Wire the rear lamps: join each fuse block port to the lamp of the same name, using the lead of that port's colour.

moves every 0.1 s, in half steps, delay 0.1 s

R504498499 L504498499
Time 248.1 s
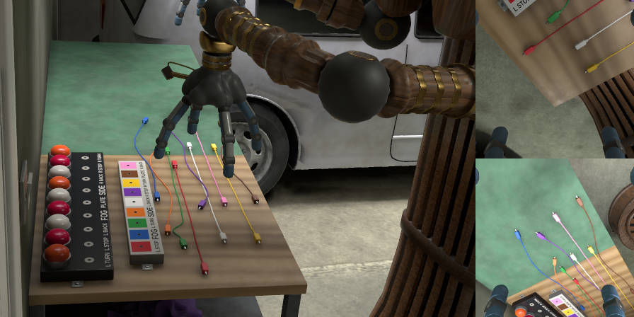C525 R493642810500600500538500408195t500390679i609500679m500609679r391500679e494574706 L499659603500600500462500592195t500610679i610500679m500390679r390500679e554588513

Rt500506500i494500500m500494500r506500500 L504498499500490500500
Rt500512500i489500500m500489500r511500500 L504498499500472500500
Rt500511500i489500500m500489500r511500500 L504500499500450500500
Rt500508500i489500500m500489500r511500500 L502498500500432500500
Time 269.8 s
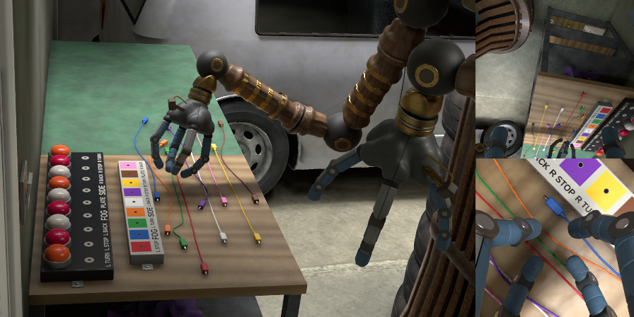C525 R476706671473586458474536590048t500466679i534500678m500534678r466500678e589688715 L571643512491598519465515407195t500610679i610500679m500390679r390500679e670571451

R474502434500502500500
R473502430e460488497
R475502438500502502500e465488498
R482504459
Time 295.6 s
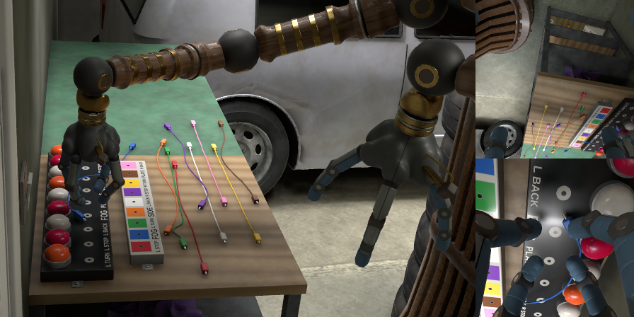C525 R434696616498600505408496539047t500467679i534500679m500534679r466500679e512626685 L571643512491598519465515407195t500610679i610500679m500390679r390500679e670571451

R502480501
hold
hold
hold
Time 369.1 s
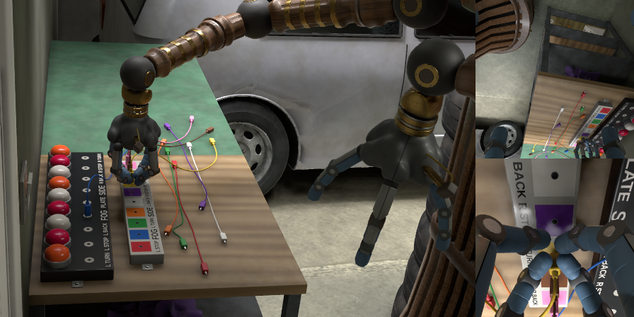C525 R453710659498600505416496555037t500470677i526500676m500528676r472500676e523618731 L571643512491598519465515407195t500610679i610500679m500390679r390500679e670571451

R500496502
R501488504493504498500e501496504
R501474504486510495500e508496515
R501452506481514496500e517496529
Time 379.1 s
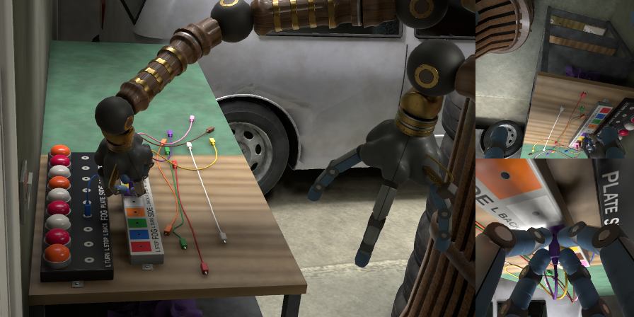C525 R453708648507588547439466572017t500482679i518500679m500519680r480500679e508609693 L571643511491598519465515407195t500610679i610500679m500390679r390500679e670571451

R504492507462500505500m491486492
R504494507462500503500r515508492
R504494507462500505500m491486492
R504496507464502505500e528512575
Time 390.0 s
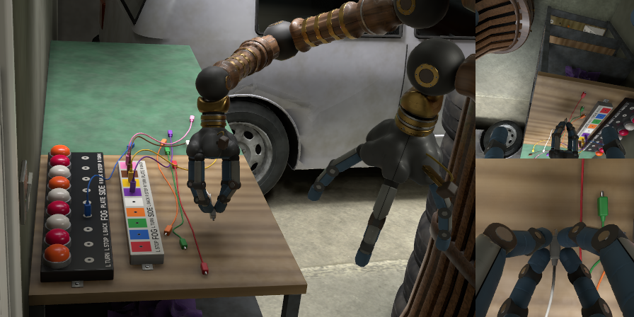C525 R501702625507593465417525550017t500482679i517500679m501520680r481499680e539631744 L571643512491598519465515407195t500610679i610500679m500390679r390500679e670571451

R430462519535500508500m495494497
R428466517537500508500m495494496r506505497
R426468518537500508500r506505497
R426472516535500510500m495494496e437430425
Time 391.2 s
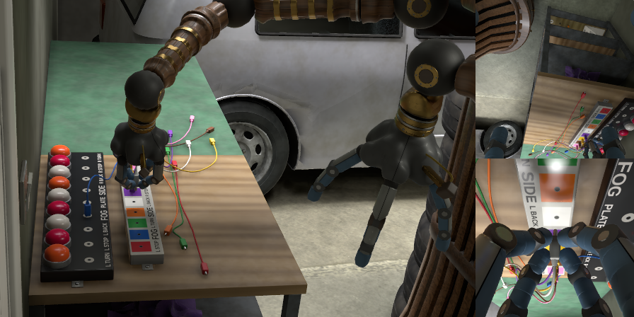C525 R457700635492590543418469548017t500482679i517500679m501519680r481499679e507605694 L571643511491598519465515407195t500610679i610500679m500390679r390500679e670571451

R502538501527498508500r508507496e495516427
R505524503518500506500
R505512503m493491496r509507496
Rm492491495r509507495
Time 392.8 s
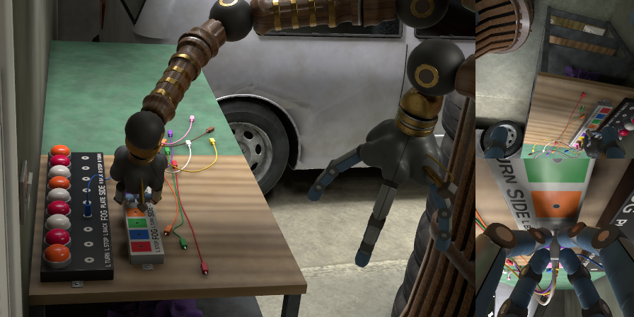C525 R457708638489582556419460542017t500482679i517500679m501519679r481499679e507609685 L571643511491598519465515407195t500610679i610500679m500390679r390500679e670571451

R502502500494500499500m491488494
R503502497487500497500
R502502493483500496500r513509493
R503500497476500495500m491487493e503500536
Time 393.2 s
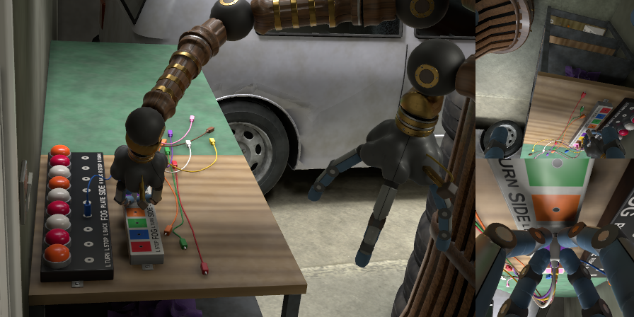C525 R457709637490586549418464545017t500482679i517500679m500519679r481500680e507609690 L571643512491598519465515407195t500610679i610500679m500390679r390500679e670571451

R502498500472500494500
R501494506470500493500
R500494508468500493500m491486493r514509493
R499494506468500493500
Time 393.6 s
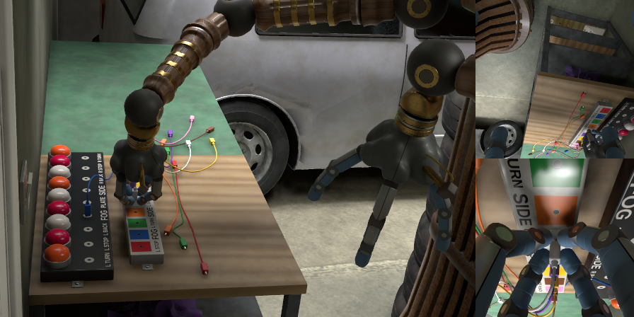C525 R457708636494595530417479551017t500482679i517500679m500519679r481500680e510610703 L571643512491598519465515407195t500610679i610500679m500390679r390500679e670571451

R501496506470500493500m491486492r514509492
R501496506472500494500m491485492r515509492e521514553
R499496506474500496500
R499498506481500496500
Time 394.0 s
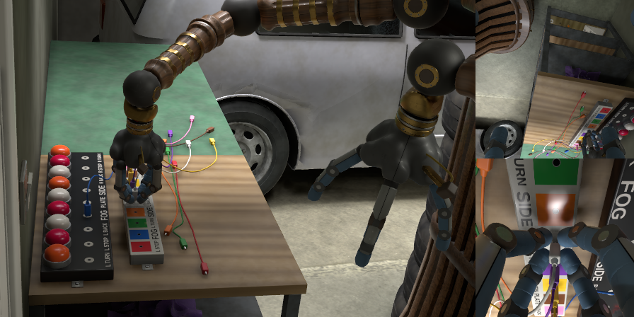C525 R457708636498600509416493554017t500482679i517500679m500519679r481500680e514613715 L571643512491598519465515407195t500610679i610500679m500390679r390500679e670571451

Rm490485492r515509491
R502500501m490485491
hold
Rr515510491
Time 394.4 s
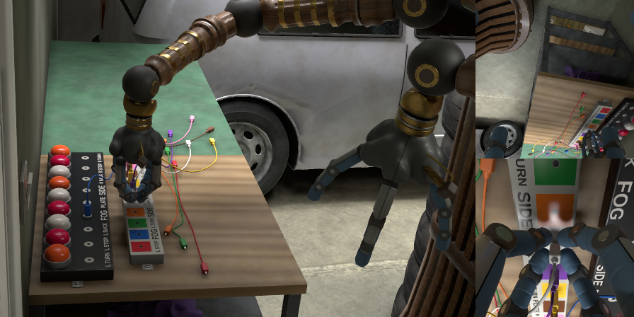C525 R457708636499600506416496554016t500482679i517500679m501519679r482499679e516614717 L571643512491598519465515407195t500610679i610500679m500390679r390500679e670571451

Rm490485491
hold
R501500506
R504500507r515511491
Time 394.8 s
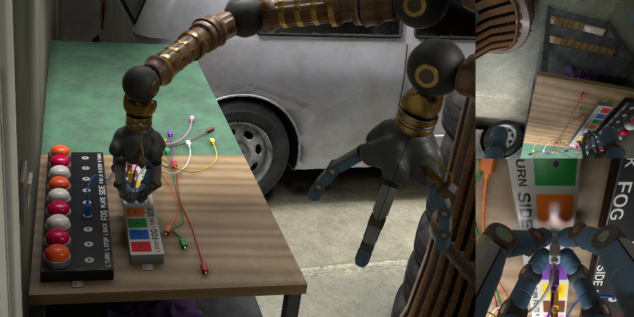C525 R457708637499600506416496554016t500482679i517500679m501518679r482499679e516614717 L571643512491598519465515407195t500610679i610500679m500390679r390500679e670571451

R501502506m489484492
R499502504
R499502504r515512492
R499502502m489484491
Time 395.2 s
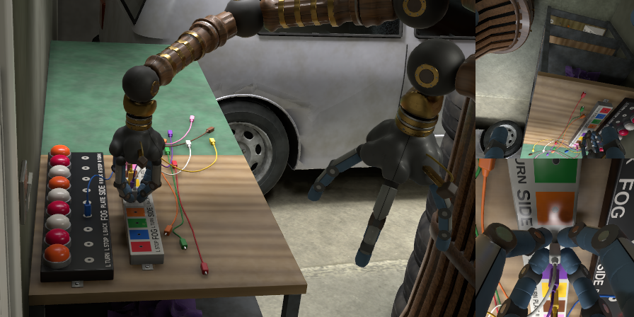C525 R457708637499600506416496554016t500482679i517500679m501519679r482499679e516614718 L571643511491598519465515407195t500610679i610500679m500390679r390500679e670571451

R502504501
R504504501
R504504501m488484490r515513491
R502506501
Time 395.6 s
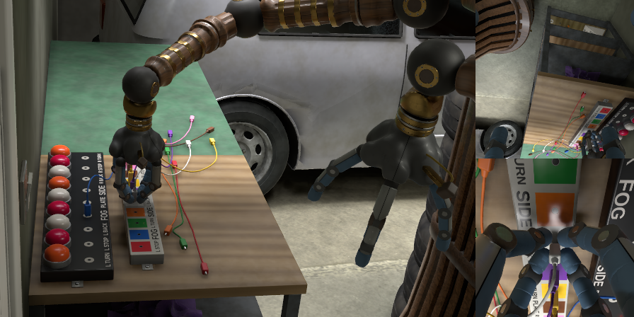C525 R457708637498600506416496554016t500482679i517500679m501518679r482499679e516614717 L571643512491598519465515407195t500610679i610500679m500390679r390500679e670571451

R502506500m488484490
R502506500
R502506501
R502508501r515514492
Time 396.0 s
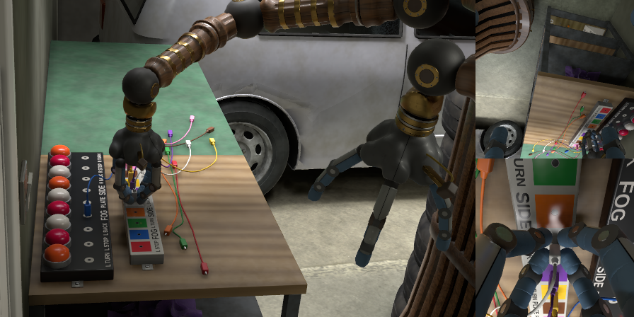C525 R457709637498600506416495554016t500482679i517500679m501518679r482499678e516615717 L571643512491598519465515407195t500610679i610500679m500390679r390500679e670571451

Rm488483491
R502508501
R502510501
Rm487483490
R503512503r515515491
Rm487482490
hold
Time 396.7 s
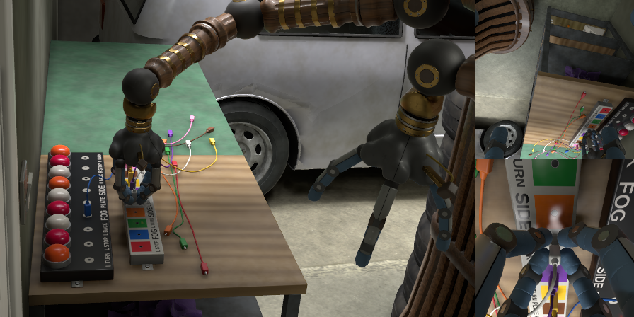C525 R457709637498600506416495554016t500482679i517500679m501518679r482499679e516615717 L571643512491598519465515407195t500610679i610500679m500390679r390500679e670571451

hold
Rr515516492
hold
R503510503m486482490
R503512503
hold
R503514503r515517491
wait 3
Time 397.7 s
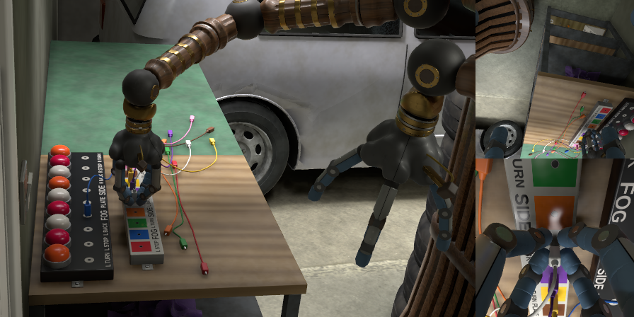C525 R457710637498600506416495554016t500482679i517500679m501518679r482499679e516615717 L571643511491598519465515407195t500610679i610500679m500390679r390500679e670571451

R503510505
Rm485482490
R502512508r515518491
R502514508
hold
R501516506
hold
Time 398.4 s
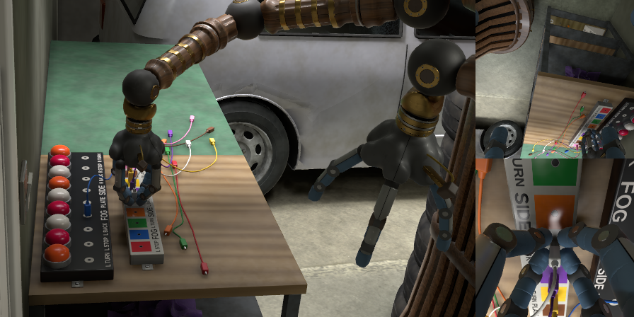C525 R457710637498600506416495554016t500482679i517500679m501518679r482499679e516616717 L571643511491598519465515407195t500610679i610500679m500390679r390500679e670571451

Rr516517491
Rm484481489r517516490
Rr518516490
Rt500499500r518516489
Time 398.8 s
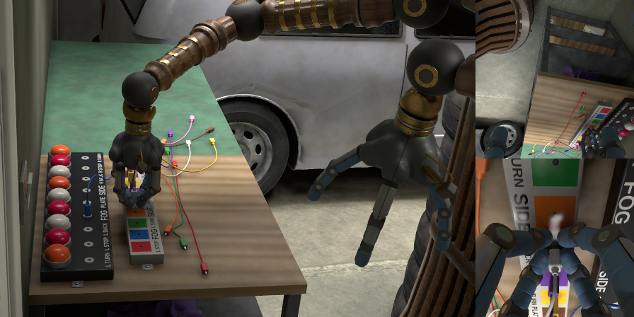C525 R457711637499600506416496554016t500483679i517500679m500519679r480501680e516616717 L571643512491598519465515407195t500610679i610500679m500390679r390500679e670571451

R502502501r519516489
R503500497e496496493
R503500495m484480488r520515488
R503498495
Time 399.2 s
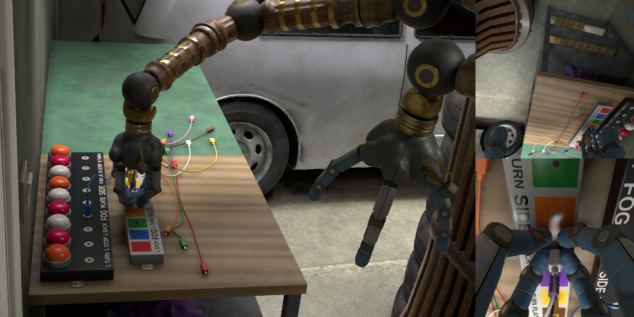C525 R457711637499600506416496554018t500482679i517500679m500519680r479502680e516615716 L571643512491598519465515407195t500610679i610500679m500390679r390500679e670571451

Rm485479487r521514487
Rm486479487r522513487
Rr522513486
Rm486478486r523512486
hold
R503500497t500496500i505500500m486483486r519512486
R505500495r519511486
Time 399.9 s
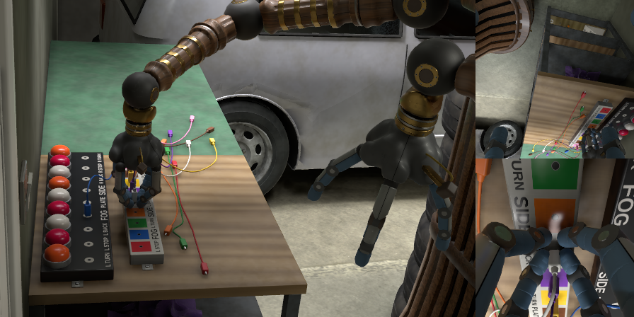C525 R457711636499600506416496554019t500481679i518500679m499520680r479502680e516616716 L571643512491598519465515407195t500610679i610500679m500390679r390500679e670571451

R504498493m487484486r518511485
Rt500497501r519510486
Rt500496501i503499501r519509486
Rm489483488r520508487
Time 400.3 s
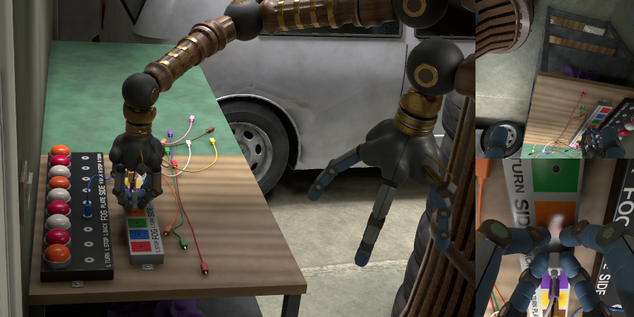C525 R457712636499600506416496554022t500480678i520500678m497522677r477503678e516616716 L571643512491598519465515407195t500610679i610500679m500390679r390500679e670571451

Rt500496502i504499502m490483489r520507488
Rt500497501i502500500m495490494r511503493
Rt500502499i496500498m500493497r508499496
Rt500506497i490500495m502490495r511497495
Rt500510495i485500492m502485492r515498492
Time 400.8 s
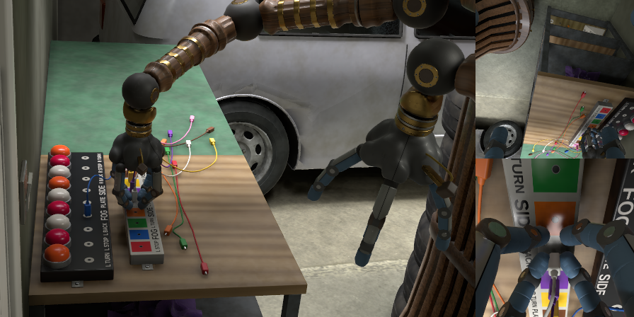C525 R458712636499600505416496554022t500479677i519500677m499522677r478501677e516616716 L571643512491598519465515407195t500610679i610500679m500390679r390500679e670571451

Rt500508496i487500493r515500492
R502498500t500501499i497500498m499494497r506501497
Rt500493503i509500504m500506503r492501504
R502500501t500488505i516500507m500513506r486500507
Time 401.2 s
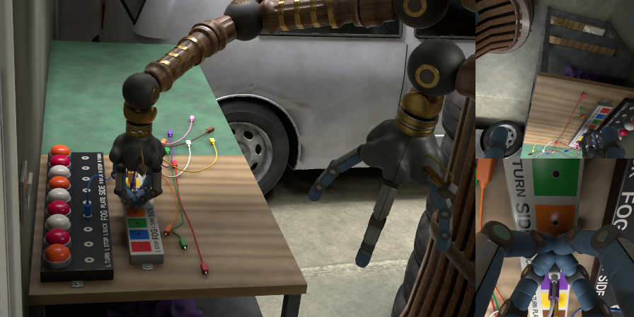C525 R458711635499600506416496554008t500486674i510500672m500513673r488500672e515616715 L571643511491598519465515407195t500610679i610500679m500390679r390500679e670571451

Rt500489504i515500506m500513505r486500506
Rm500510504r489500504
Rr495500501
Rm500501500r499500500
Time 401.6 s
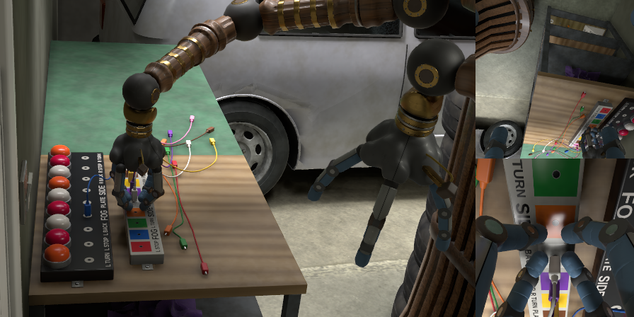C525 R458711635499600506416496554032t500474678i526500679m500526679r473500679e515616715 L571643512491598519465515407195t500610679i610500679m500390679r390500679e670571451

hold
Rt500499501
Rt500499500
Rt500497500i503500500m500503500r498500500
Rt500491500i507500500m500508500r493500500
Rt500493500
Rt500494500
hold
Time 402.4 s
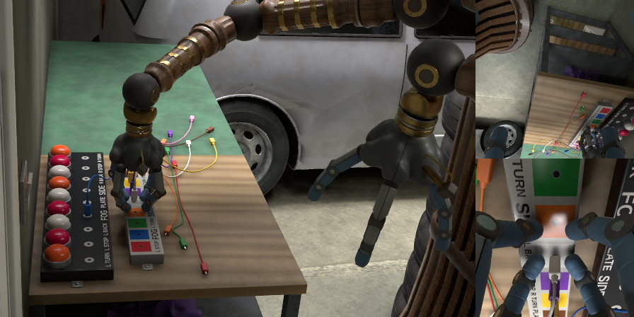C525 R458711635499600506416496554046t500467678i532500679m500533678r467500679e515616716 L571643512491598519465515407195t500610679i610500679m500390679r390500679e670571451

Rt500498501
Rt500498501r501500500
Rt500502499i496500498m500496498r505500498
Rt500501500i501500500m500500501r500501500
Rm500500501
Rr497500501
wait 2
R499478513493500498500t500504500i496500500m500495500r505500500
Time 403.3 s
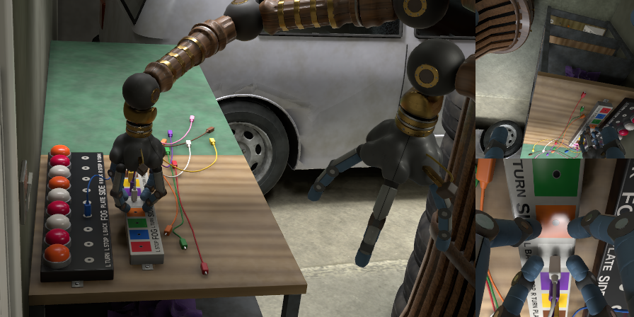C525 R458711635499600505416496554047t500466678i533500679m500534679r466500679e515616715 L571643512491598519465515407195t500610679i610500679m500390679r390500679e670571451

R495460522487500497500t500510500i490500500m500489500r511500500
R494460528t500511500i488500500m500488500r512500500
R496470526t500511500i488500500m500487500r512500500e502484516
R498482519t500512501i488500500m500487500r513500500e500486508
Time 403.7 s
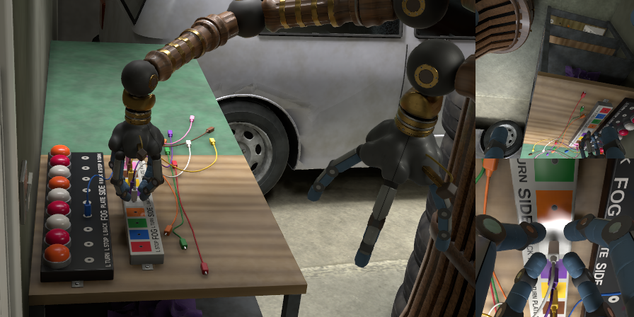C525 R457705639500600500416500554027t500476679i524500679m500524679r476500679e518613722 L571643512491598519465515407195t500610679i610500679m500390679r390500679e670571451

R498492511t500503499i495500498m500495498r505500498
Rt500512493i482500490m500481489r519500489
Rt500504500i496500500m500497500r504500500
Rt500508497i490500496m500489495r511500495
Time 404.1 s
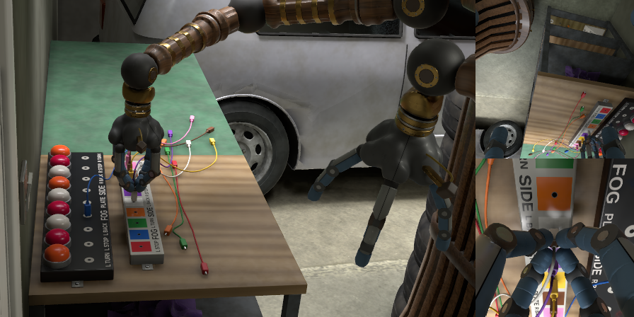C525 R456703640500600500416500554004t500487676i512499675m501511676r488499676e518613723 L571643511491598519465515407195t500610679i610500679m500390679r390500679e670571451

R503498503t500516490i478501485m499477484r523501484
R503502503t500499500i501501500m499500500r499501500
Rt500502499i496501498m499496498r504500498
R500500502
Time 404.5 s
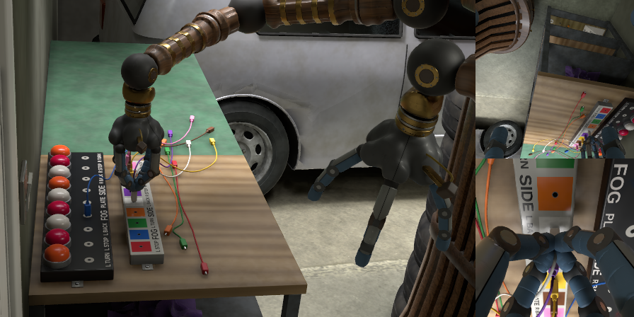C525 R456703641500600500416500554004t500488677i512499677m500511677r488500677e518613723 L571643512491598519465515407195t500610679i610500679m500390679r390500679e670571451

Rt500500502i502501502m500501502r499500502
Rt500503499i496500498m500495498r504501498
R503504503t500504498i494500497m500493497r506501497
R502506501t500502499i499500499m500497499r502500499
R502508501t500499501i500500502m499502501r499500502
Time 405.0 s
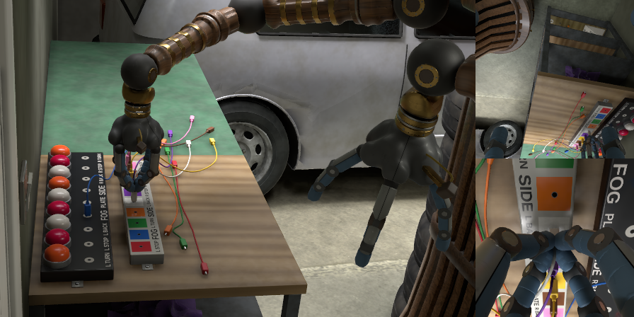C525 R456704641500600500416500554002t500488678i512499677m501511678r489499677e518613723 L571643512491598519465515407195t500610679i610500679m500390679r390500679e670571451

R502512501t500501499i498501499m499498499r501501499
R503514503t500505498i493501497m499494497r506501497
R500512502t500501500i499501500m500501501r499501501
R502514501
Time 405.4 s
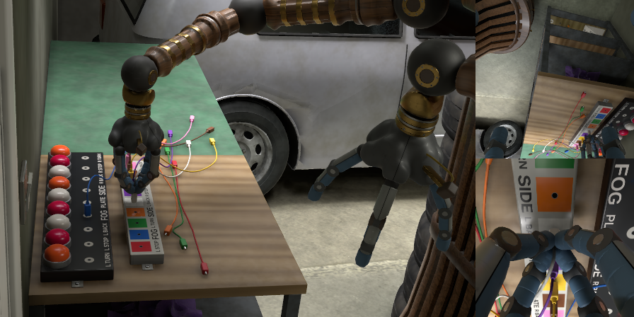C525 R456705641500600500416500554003t500488678i512500678m500511677r488499677e518614723 L571643512491598519465515407195t500610679i610500679m500390679r390500679e670571451

Rm499503502
Rr498501502
hold
Rm499504503r498501503
Rt500497500i502500500m499507503r494501503
R502508501t500492500i507500500m499514503r487501503
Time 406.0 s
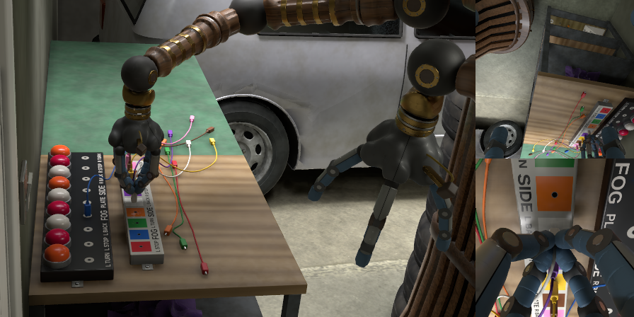C525 R456705641500600500416500554004t500487679i514500680m500511678r489500678e518614723 L571643512491598519465515407195t500610679i610500679m500390679r390500679e670571451

R500504502t500487499i512500499m499522502r479501502
R501500504t500484500i517500500m499525501r471500502
R501494504t500486500i515500500m500514499r479500500
R503490503t500492500m500505499r493499499
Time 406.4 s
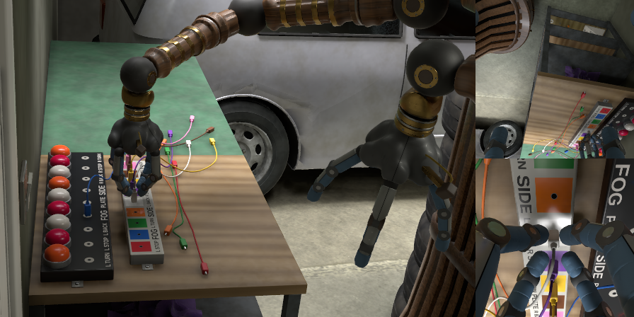C525 R456705641500600500416500554041t500472679i527500679m499533679r467501680e518614723 L570643511491598519465515407195t500610679i610500679m500390679r390500679e670571451

R503490503r502499500
Rm501499500
Rr503500500
hold
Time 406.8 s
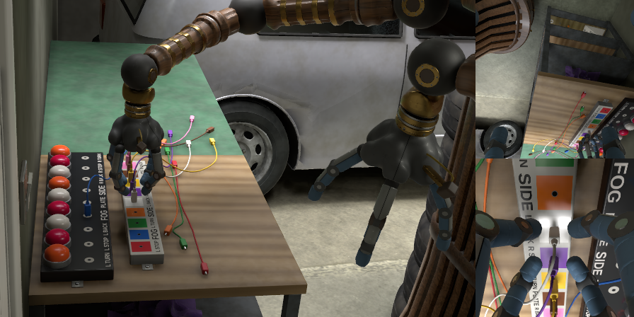C525 R456704641500600500416500554048t500466679i534500679m500535679r465500679e518613723 L571643512491598519465515407195t500610679i610500679m500390679r390500679e670571451

hold
R502490501494508499500
R504480501487516497500e508502517
R510466498481522496500
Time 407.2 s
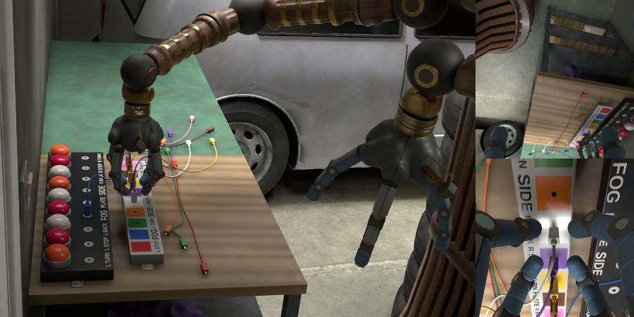C525 R456703641500600497418502558048t500466679i534500679m500534679r466500679e519614726 L571643511491598519465515407195t500610679i610500679m500390679r390500679e670571451

R520454489477524497500
R534456479477526499500
R548466468477526499500
R556482460475526500500e535536535
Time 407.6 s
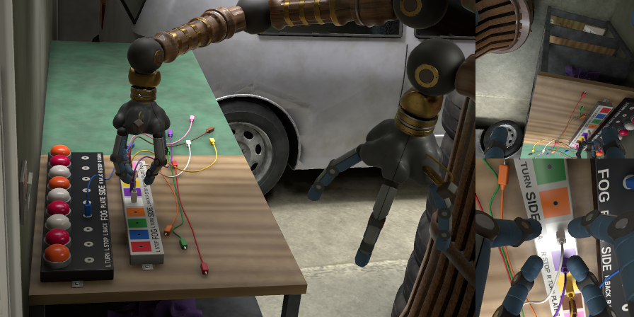C525 R461694636499598481431513571048t500466679i534500679m500534679r466500679e525617734 L571643512491598519465515407195t500610679i610500679m500390679r390500679e670571451

R560498457476526502500e539544532
R558514459476526504500e543558527
R556528460476524504500e551570523
R549540466475524506500e558578519
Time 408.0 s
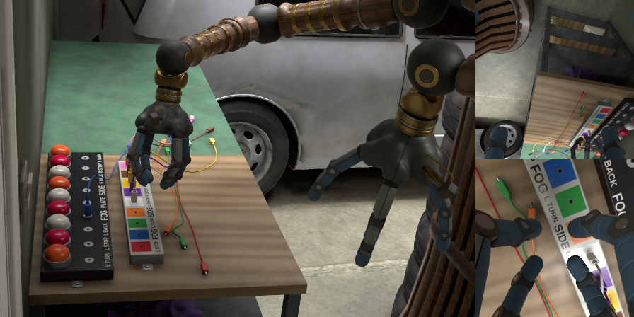C525 R473694626492593465445525580048t500466679i534500679m500534679r466500679e535629741 L571643512491598519465515407195t500610679i610500679m500390679r390500679e670571451

R541550474475526506500e568584517
R527550485477526508500
R517544494480524509500
R510532498483520508500
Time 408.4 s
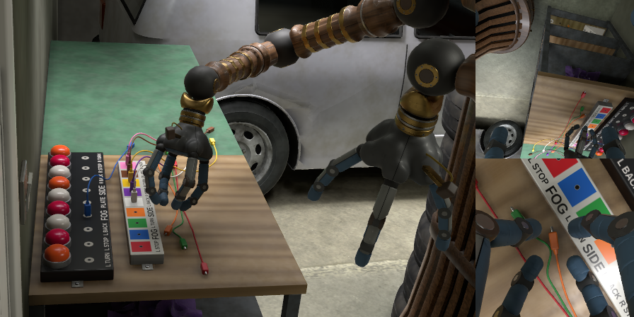C525 R480704620479585452459537584048t500466679i534500679m500534679r466500679e551647744 L571643512491598519465515407195t500610679i610500679m500390679r390500679e670571451

R504522501489512505500
R502522501495506503500
R500526502e507512496
R502524501e499504496
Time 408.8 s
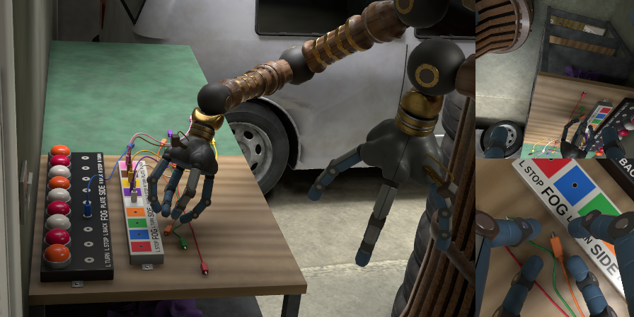C525 R481710620472581448465542584048t500466679i534500679m500534679r466500679e557653744 L571643512491598519465515407195t500610679i610500679m500390679r390500679e670571451

R502518501
R505512503
R509506502
R517502502
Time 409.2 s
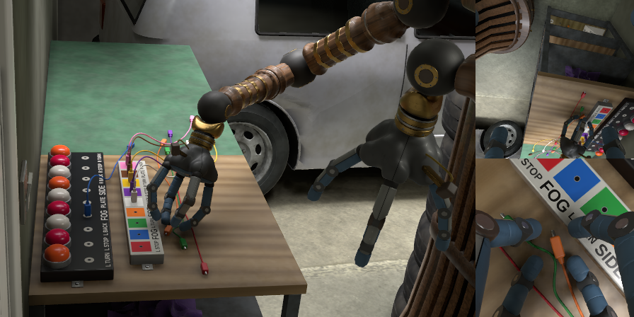C525 R481714620472581448465542584048t500466679i534500679m500534679r466500679e558654744 L571643512491598519465515407195t500610679i610500679m500390679r390500679e670571451

R523500503
R526498504
R525498502
R525500502
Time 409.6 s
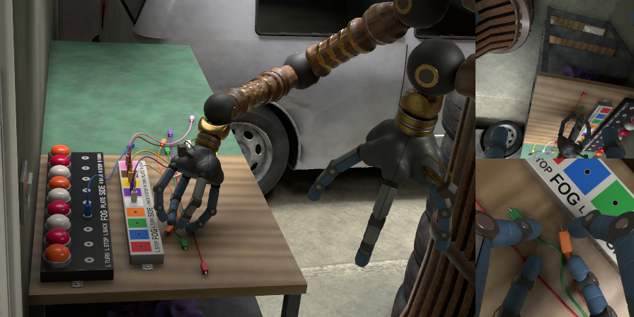C525 R486714620472581448465542584048t500466679i534500679m500534679r466500679e562656745 L571643512491598519465515407195t500610679i610500679m500390679r390500679e670571451

R523498503e506500507
R513488503m499499500e497492505
R502476501500498500500
R498472507498492500500
